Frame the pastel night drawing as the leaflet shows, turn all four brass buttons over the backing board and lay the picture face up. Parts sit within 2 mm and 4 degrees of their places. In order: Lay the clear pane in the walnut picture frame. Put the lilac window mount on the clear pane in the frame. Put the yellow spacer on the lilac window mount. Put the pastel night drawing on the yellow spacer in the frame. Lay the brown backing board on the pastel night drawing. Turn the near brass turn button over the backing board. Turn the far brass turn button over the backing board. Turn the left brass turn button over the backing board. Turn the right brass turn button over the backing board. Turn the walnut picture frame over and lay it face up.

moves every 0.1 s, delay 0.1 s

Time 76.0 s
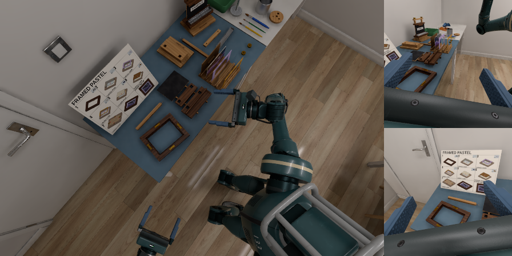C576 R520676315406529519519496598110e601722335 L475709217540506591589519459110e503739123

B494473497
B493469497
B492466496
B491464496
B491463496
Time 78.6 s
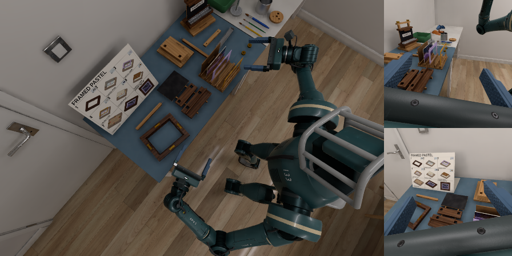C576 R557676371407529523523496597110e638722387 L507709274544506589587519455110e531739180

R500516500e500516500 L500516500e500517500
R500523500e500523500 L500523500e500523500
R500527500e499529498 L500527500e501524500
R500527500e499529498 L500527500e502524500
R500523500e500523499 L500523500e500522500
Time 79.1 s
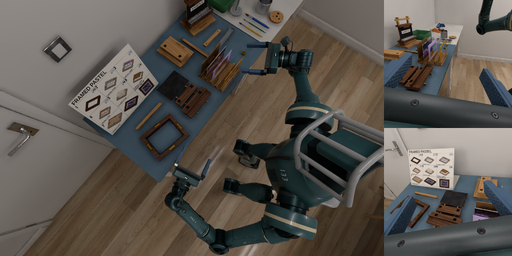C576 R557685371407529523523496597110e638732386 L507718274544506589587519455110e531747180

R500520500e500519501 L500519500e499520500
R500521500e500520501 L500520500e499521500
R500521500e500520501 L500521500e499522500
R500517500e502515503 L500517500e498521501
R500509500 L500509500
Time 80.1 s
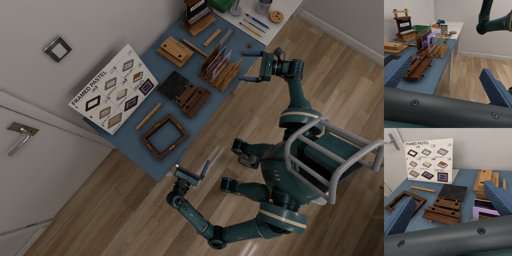C576 R557699371407529523523496597110e638746387 L507732274544506589587519455110e531762180

R499503501500498499500 L502500496
R498507502501496497500 L506501490500499500500
R498512504502493494500 L510501483500497500500
R497517506502490491460 L514500477500496500500
R496522508503487489460 L516500473500496500500
R495524508503485488460 L516500473500497500500
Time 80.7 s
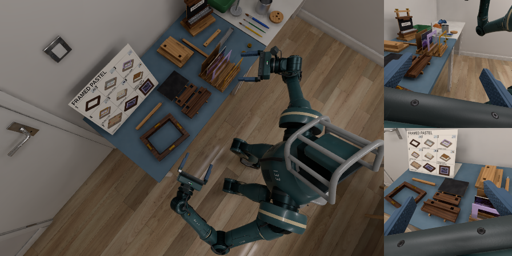C576 R556704372408536515513493599110e637749385 L511732268541506591589519458110e536763172

R496525508503485488500 L512501478500497500500
R496526509503485488500 L509501485
R496526510503485489460 L505500492
R496525510503484489460
R497525509503484489460 L500500499
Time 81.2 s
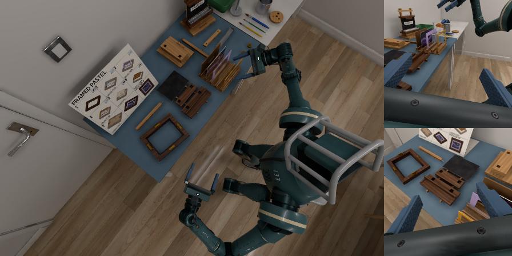C576 R553717377417555492483487598084e638751384 L517732258537507593591519462110e544763161

R497525509502484489460
R497524509502483490460
R497524509501483491465
R497524509501483492500
R498524509501482492500
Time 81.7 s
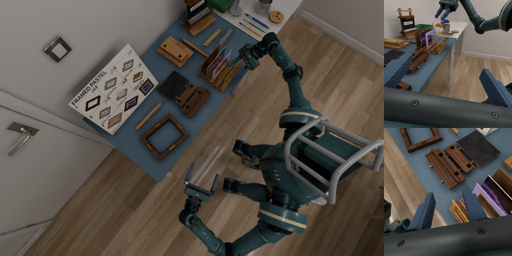C576 R551730381434569471451490587039e639746386 L517732258537507593591519462110e544763161

R498524510501482492500e491487506
R498524510500482492500
R496523513500484493500e483489505
R494520518501488494500e481490504
R492515519501493496500e482495502
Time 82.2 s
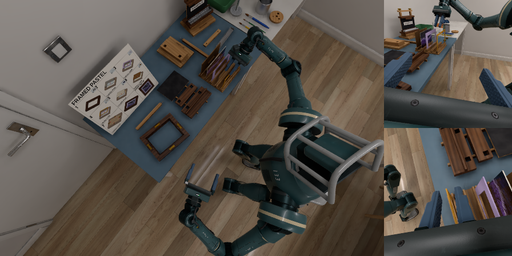C576 R550742386456577454425498567022e633740389 L517732258537507593591519462110e544763161

R491510518e486495502
R494505512e494496501
Re498497501
R500500501500500500500
hold
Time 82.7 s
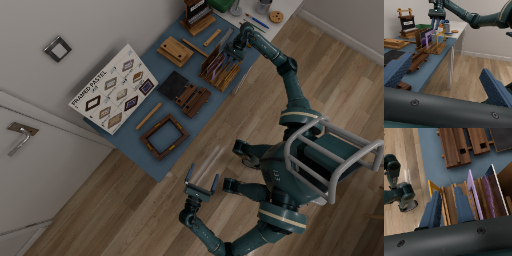C576 R547746393462579451421500562022e628737390 L517732258537507593591519462110e544763161

R500500500
R499506502501499501500
R498514505
R498518505500499501500
R499518503500499500500
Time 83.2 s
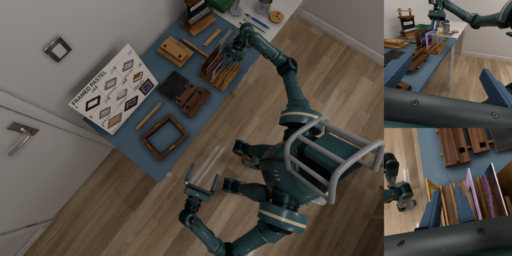C576 R546749394462579451420499561022e628738390 L517732258537507593591519462110e544763161

R500512501
hold
hold
R500499499500500500495
hold
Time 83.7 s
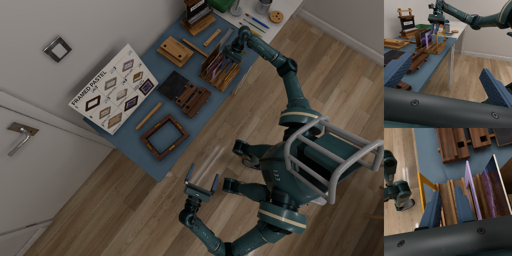C576 R546754395463579451420499560022e629739389 L517732258537507593591519462110e544763161

R500500500500500500495
hold
R500500500500500500497
R500500500
R500500500500500500497
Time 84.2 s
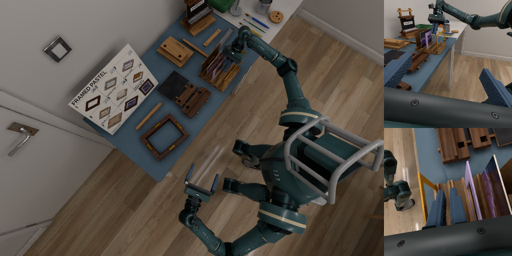C576 R546754395463579451420499560008e629739389 L517732258537507593591519462110e544763161

hold
R500500500500500500497
hold
hold
R500492500500500500505
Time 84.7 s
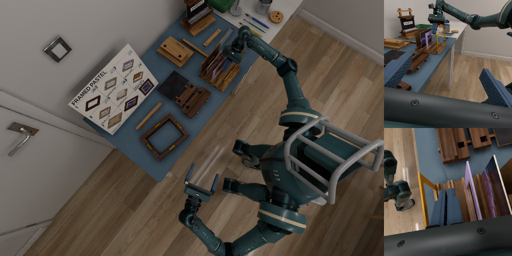C576 R546754395463579451420499560001e629739389 L517732258537507593591519462110e544763161

R500482500
R499471500
R498464499e490484503
R494461494e490480503
R490462486e486483502
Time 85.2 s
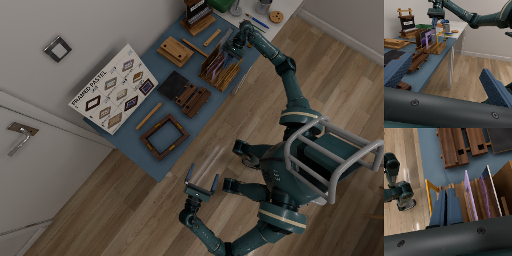C576 R546743395463579451420499560001e625736390 L517732258537507593591519462110e544763161

R480474474e484490500
R472486463e481495499
R468495457
R467499456499500501500
R466500455
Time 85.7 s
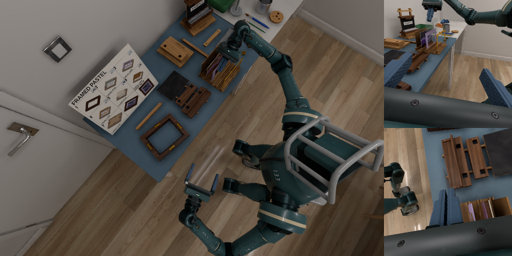C576 R535731380463579452420499560001e616731390 L517732258537507593591519462110e544763161

R466500456500500501500
R465500457502501502500
R464500459503501504500
R463500459504502505500
R462500460505502506500
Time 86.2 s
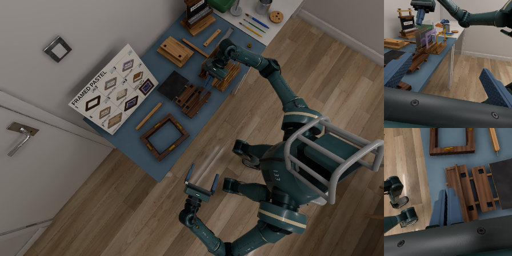C576 R517732358460579454421495561001e600733386 L517732258537507593591519462110e544763161

R462499460505503506500
R462499461505503506500
R461500461505502507500
R462500462506502507500
R462499462506503506500
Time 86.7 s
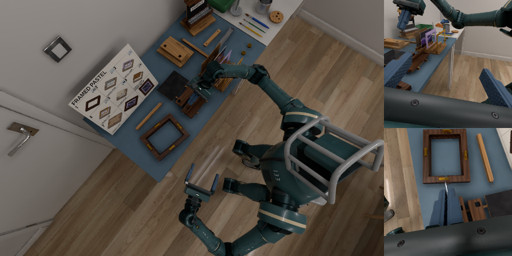C576 R496731336450578463424481563001e583733377 L517732258537507593591519462110e544763161

R462499461505503506500
R461500460505503507500
R461502461506503507500
R462507463508503508500
R464515466509504510500
